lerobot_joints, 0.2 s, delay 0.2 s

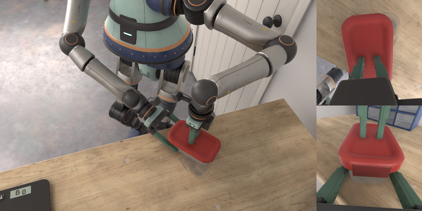R joints 67 -17 -114 63 -60 -8 -41, 361 341 17, 13 94 -32, 99 -14 0, 76. L joints 63 80 -66 114 85 -90 116, 365 382 76, 0 0 -100, 99 -11 0, 21. Torso joints 382. Camera 791 478 807, -53 -28 -80, -47 88 0
{"right_j1.pos": 67.0, "right_j2.pos": -17.1, "right_j3.pos": -114.5, "right_j4.pos": 62.9, "right_j5.pos": -60.1, "right_j6.pos": -8.0, "right_j7.pos": -41.0, "right_grip.pos": 95, "left_j1.pos": 63.3, "left_j2.pos": 80.3, "left_j3.pos": -65.7, "left_j4.pos": 113.6, "left_j5.pos": 85.4, "left_j6.pos": -89.6, "left_j7.pos": 115.7, "left_grip.pos": 26, "t1.pos": 381.8}

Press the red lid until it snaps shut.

{"right_j1.pos": 67.6, "right_j2.pos": -17.0, "right_j3.pos": -114.9, "right_j4.pos": 63.4, "right_j5.pos": -59.5, "right_j6.pos": -8.4, "right_j7.pos": -41.0, "right_grip.pos": 100, "left_j1.pos": 64.3, "left_j2.pos": 79.7, "left_j3.pos": -64.8, "left_j4.pos": 112.9, "left_j5.pos": 86.4, "left_j6.pos": -91.6, "left_j7.pos": 115.5, "left_grip.pos": 32, "t1.pos": 381.1}
